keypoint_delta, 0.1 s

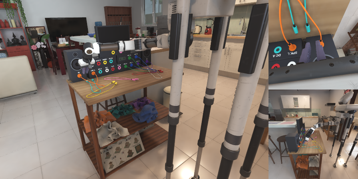R -399 317 1144, -37 84 40, -74 0 -67, 16. Base. Camera 1209, -2 39 92, 100 5 0

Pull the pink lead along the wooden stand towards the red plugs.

R557500511486502489497502491
